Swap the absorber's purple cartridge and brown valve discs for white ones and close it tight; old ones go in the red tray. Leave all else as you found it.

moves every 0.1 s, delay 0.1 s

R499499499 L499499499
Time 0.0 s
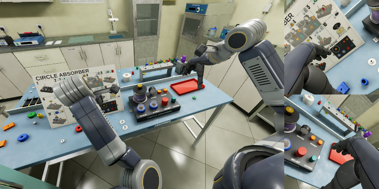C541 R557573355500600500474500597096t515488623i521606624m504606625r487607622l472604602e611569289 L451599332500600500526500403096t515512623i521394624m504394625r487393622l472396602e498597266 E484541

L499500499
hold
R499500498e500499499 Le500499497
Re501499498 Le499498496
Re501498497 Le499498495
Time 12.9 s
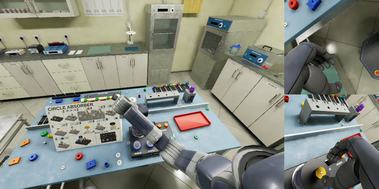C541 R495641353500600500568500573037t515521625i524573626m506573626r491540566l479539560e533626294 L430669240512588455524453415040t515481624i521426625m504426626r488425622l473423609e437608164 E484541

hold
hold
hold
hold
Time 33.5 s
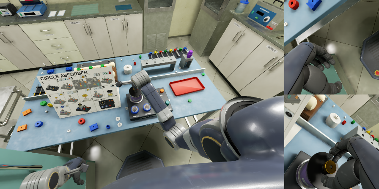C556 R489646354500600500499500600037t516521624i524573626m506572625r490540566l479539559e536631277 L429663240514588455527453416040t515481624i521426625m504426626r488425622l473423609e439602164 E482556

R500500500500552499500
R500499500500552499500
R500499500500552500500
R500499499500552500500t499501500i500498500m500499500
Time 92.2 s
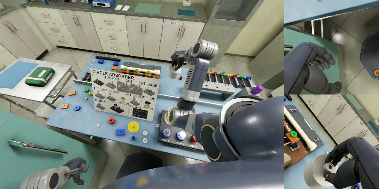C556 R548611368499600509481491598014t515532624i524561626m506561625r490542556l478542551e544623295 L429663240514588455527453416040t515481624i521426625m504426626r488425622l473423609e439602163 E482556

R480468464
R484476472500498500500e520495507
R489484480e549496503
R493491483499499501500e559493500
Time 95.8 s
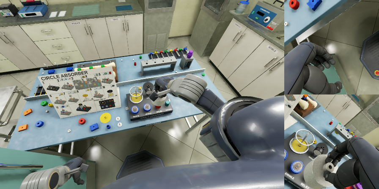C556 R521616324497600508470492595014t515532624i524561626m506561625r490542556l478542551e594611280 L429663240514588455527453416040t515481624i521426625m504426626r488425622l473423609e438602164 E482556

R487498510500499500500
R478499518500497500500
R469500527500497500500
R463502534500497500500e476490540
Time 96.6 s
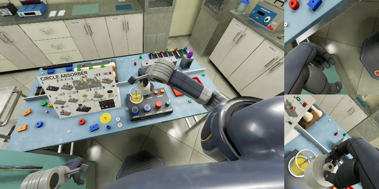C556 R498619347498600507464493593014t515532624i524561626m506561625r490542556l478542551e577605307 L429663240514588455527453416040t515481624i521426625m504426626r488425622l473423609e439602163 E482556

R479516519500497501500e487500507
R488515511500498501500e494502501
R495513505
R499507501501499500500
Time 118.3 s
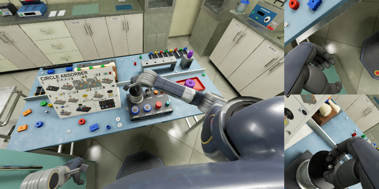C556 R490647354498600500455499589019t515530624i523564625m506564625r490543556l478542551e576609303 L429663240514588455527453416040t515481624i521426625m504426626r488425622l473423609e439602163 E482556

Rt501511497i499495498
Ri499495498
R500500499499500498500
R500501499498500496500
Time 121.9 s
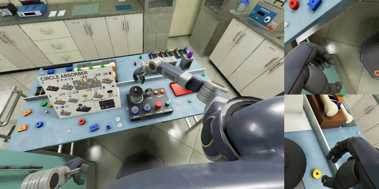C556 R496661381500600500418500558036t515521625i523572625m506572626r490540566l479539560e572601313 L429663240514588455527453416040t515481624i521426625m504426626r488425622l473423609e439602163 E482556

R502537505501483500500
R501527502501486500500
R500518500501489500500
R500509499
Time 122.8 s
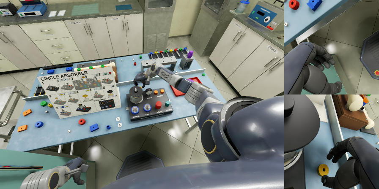C556 R496675383500600500407500537036t515521625i523572625m506572626r490540566l479539560e563604314 L429663240514588455527453416040t515481624i521426625m504426626r488425622l473423609e439602163 E482556

R501511499
R500514499
R500514499
R500511499
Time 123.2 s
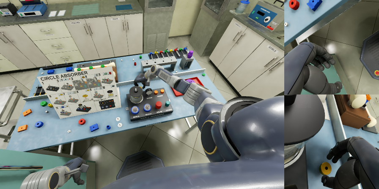C556 R496680383500600500407500537036t515521625i523572625m506572626r490540566l479539560e559606313 L429663240514588455527453416040t515481624i521426625m504426626r488425622l473423609e439602163 E482556

R500507499t500505500i500496500m500495500
Rt500506500i500495500m500494500
R501500499500501500500i500495500m500494500
Rt500505500i500495500m500494500
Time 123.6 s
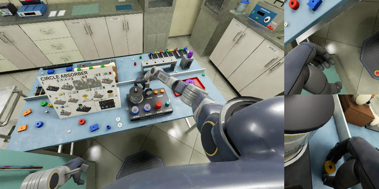C556 R496683383500600500407500538027t515526625i523568625m506568626r490540566l479539560e558606313 L429663240514588455527453416040t515481624i521426625m504426626r488425622l473423609e439602163 E482556

Rt500501500i500495500m500499499
R500500499i500497500
Rt500508498i500498499m500495498l500500499
Rt501515496i499496498m500492498r500500497l500500497
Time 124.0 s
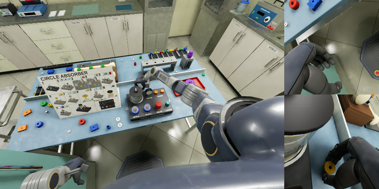C556 R496683383500600500408500538026t515525625i524565626m506566625r490540566l479539560e558606313 L429663240514588455527453416040t515481624i521426625m504426626r488425622l473423609e439602163 E482556

Rt502520494i499493497m500490497l501500497
Rr500500497
Ri499492498r500500497l501501498
R500498499l500500498
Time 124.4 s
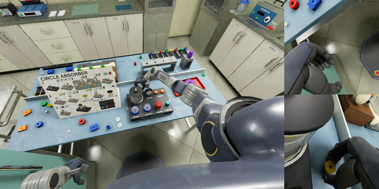C556 R496683383500600500408500538022t515528624i524565625m507565625r490540562l479539556e558606313 L429663240514588455527453416040t515481624i521426625m504426626r488425622l473423609e439602163 E482556

R501491499t502517495r500500497l500500498e507496502
R501482499r500500497l500500498e512493503
R500468498501498500500e516490504
R499457495500495500500r500501498l500501498e518486505
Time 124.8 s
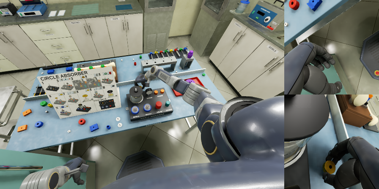C556 R496678383500600500407500538022t516528624i524565625m507565625r490540559l479540554e563603314 L429663240514588455527453416040t515481624i521426625m504426626r488425622l473423609e439602163 E482556

R499450491500492500500
R498447486500491500500
R496448479500491500500t501517495r499501499l500501499
R495452473499490500500e517485502
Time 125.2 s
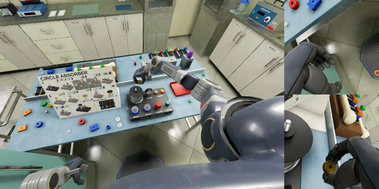C556 R495656379500600501404500527022t516528624i524565625m507565625r491541557l479541552e572597315 L429663239514588455527453416040t515481624i521426625m504426626r488425622l473423609e439602163 E482556

R493459466499490500500e516486501
R492466460500491500500m499490496r500501499e515491498
R492478460500491500500e511497496
R493489464499490500500e506501496
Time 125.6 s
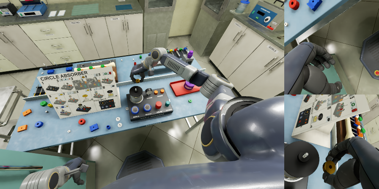C556 R492639364500600501401500513022t515528624i524565625m506565625r490542556l478541551e579593314 L429663240514588455527453416040t515481624i521426625m504426626r488425622l473423609e439602163 E482556

R494500474499492500500e502503497
R496506484499494500500
hold
R500501497
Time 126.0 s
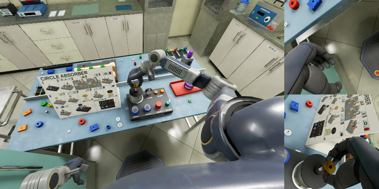C556 R490640354500600500400500502022t515528624i524565625m506565625r490542556l478541551e579595313 L429663240514588455527453416040t515481624i521426625m504426626r488425622l473423609e439602163 E482556

hold
hold
hold
Re493514495
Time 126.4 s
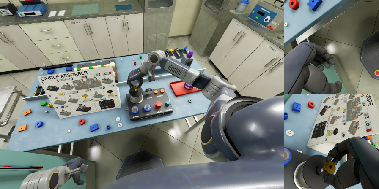C556 R490640354500600500400500502022t515528624i524565625m506565625r490542556l478541551e579595313 L429663240514588455527453416040t515481624i521426625m504426626r488425622l473423609e439602163 E482556

R500499500e486526489
Re482529487
Re481527487
Re480526487
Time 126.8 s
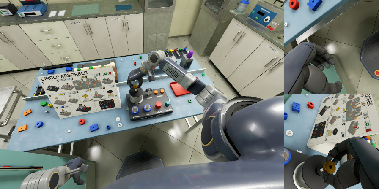C556 R490640354500600500400500502022t515528624i524565625m506565625r490542556l478541551e572607308 L429663240514588455527453416040t515481624i521426625m504426626r488425622l473423609e439602163 E482556

Re478523488
Re477520488
Re477518489
Re476516489
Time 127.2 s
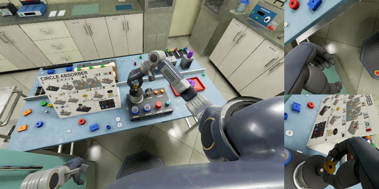C556 R490640354500600500400500502022t515528624i524565625m506565625r490542556l478541551e562616303 L429663240514588455527453416040t515481624i521426625m504426626r488425622l473423609e439602163 E482556

Re476513490
Re477511490
Re477510491
Re477508491
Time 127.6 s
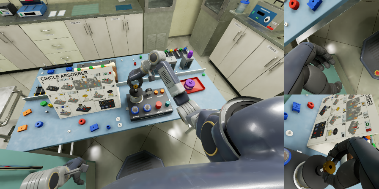C556 R490640354500600500400500502022t515528624i524565625m506565625r490542556l478541551e552621298 L429663240514588455527453416040t515481624i521426625m504426626r488425622l473423609e439602163 E482556

Re477506492
Re477505492
Re478504493
Re480503494
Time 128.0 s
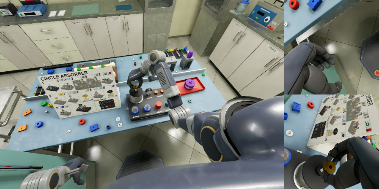C556 R490640354500600500400500502022t515528624i524565625m506565625r490542556l478541551e542623295 L429663240514588455527453416040t515481624i521426625m504426626r488425622l473423609e439602163 E482556

hold
hold
hold
R501503499
R501507499
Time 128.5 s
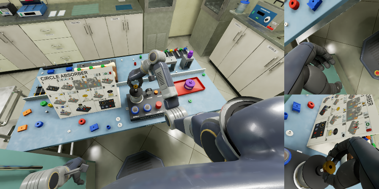C556 R490640354500600500400500502022t515528624i524565625m506565625r490542556l478541551e539624294 L429663240514588455527453416040t515481624i521426625m504426626r488425622l473423609e439602163 E482556

R501509499
R500508499
R500507499
R500506499
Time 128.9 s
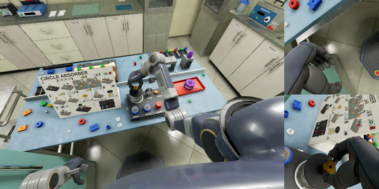C556 R490644354500600500400500502022t515528624i524565625m506565625r490542556l478541551e540625293 L429663240514588455527453416040t515481624i521426625m504426626r488425622l473423609e439602163 E482556

R501503499
hold
hold
R500500499501521500500
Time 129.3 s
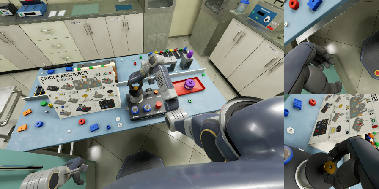C556 R490645354500600500400500502022t515528624i524565625m506565625r490542556l478541551e540625292 L429663240514588455527453416040t515481624i521426625m504426626r488425622l473423609e439602163 E482556

R500500499500543500500
R501500498500551500500
R500500499500551500500
R500500499500551500500
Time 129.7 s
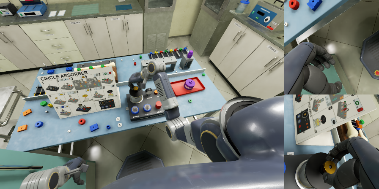C556 R490645354500600500419500558022t515528624i524565625m506565625r490542556l478541551e540631279 L429663240514588455527453416040t515481624i521426625m504426626r488425622l473423609e439602164 E482556

R500500499501551500500
R500500499501551500500
R500500499500552500500
R500500499500552500500
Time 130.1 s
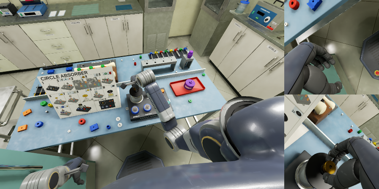C556 R490645354500600500481500598022t515528624i524565625m506565625r490542556l478541551e536631275 L429663240514588455527453416040t515481624i521426625m504426626r488425622l473423609e439602164 E482556

R500500499500552499500
R500500499500551499500
R500500500500551500500
R500500500500552500500
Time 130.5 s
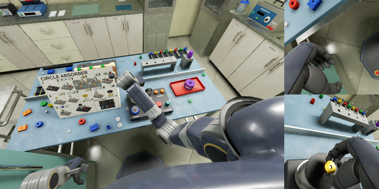C556 R490645354500600500554500584022t514528624i524565625m506564625r490542556l478541551e525626283 L429663240514588455527453416040t515481624i521426625m504426626r488425622l473423609e439602164 E482556

R500500499500549500500t502513497i499494498m500493497
R500499499500531500500t501504499i499498499m500497499
R500499499499513500500t500499500i500501500m500501500
R500499499499504500500t501498500i500502500m500502500e493496500
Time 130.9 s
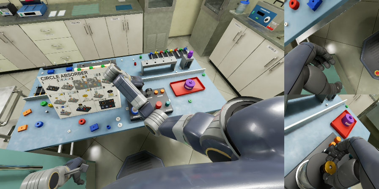C556 R490645354500600501591500542023t514527624i524565625m506565625r490542556l478541551e515620288 L429663240514588455527453416040t515481624i521426625m504426626r488425622l473423609e439602163 E482556

R501499499500499500500t501497500i500503500m500503500e496500496
R501499499500479500500t501496500i500504500m500503500
R501499499500458500500t500496500i500505500m500505500r500500503l500499501
R501500498500449500500t500497500r500499504l500498505
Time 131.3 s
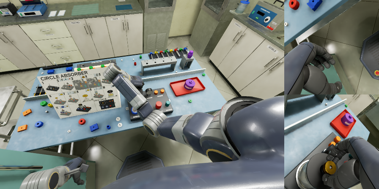C556 R490645354500600500581500559031t514523624i524569625m506569625r490542556l478541551e520624284 L429663240514588455527453416040t515481624i521426625m504426626r488425622l473423609e439602163 E482556

R502500498500448500500r500500505l500499504
R502499499500448500500r500500504
R501499499500447500500t501500500r500500503l501500502
R501500499500447500500
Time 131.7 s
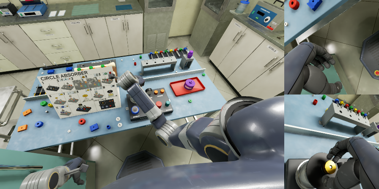C556 R490645354500600500516500599036t514521624i524572625m506573625r490542562l478540556e533631275 L429663240514588455527453416040t515481624i521426625m504426626r488425622l473423609e439602164 E482556

R501500499501447500500r500500502l500500502
R502500500501447500500l500500502
R502500500500448500500m501500500r500499501
R501500500500448500500r500499501
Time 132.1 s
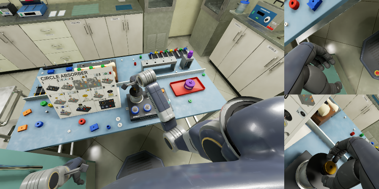C556 R490645354500600501440500580036t515521624i524572625m506573625r490542564l478540558e538631276 L429663240514588455527453416040t515481624i521426625m504426626r488425622l473423609e439602164 E482556

R501499500500447500500r500499501l500500501
R501499500500446500500r500499501
R501499499499447500500l501499501
R501499499499447500500
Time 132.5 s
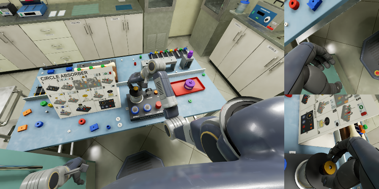C556 R490645354500600501401500514036t515521624i524572625m507573625r490540566l478540559e538625291 L429663240514588455527453416040t515481624i521426625m504426626r488425622l473423609e439602163 E482556

R501499499500447500500
R501499499500447500500
R501499499500451500500t500504500i500497500m500496500
R501499499500471500500t500505500i500496500m500495500
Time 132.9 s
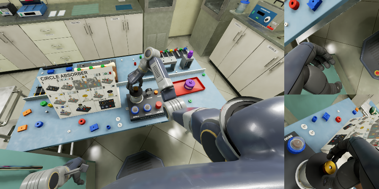C556 R490645354500600500421500439036t515521624i524572625m507572625r490540566l479539560e536613308 L429663240514588455527453416040t515481624i521426625m504426626r488425622l473423609e439602163 E482556

Rm500495500
Rt500504500i500496500m500495500
R501500499500506501500t500504500m500495500
R500500499500524500500t500499500i500496500m499500500
